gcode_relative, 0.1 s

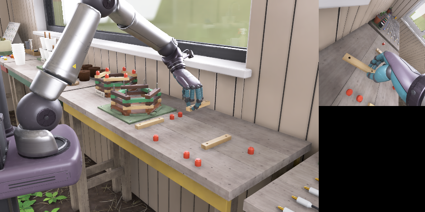R 580 112 71, 1 0 -100, 38 -92 0, 15, tips 15 34 125, 22 65 125, 4 65 126, -10 40 66, -22 39 60. Base. Camera 91 -819 422, 34 88 -32, 93 -36 -1

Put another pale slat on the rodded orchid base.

G91 G1 X-13.4 Y14.7 Z13.3 A0.2 B-0.1 C1.8 S0.5
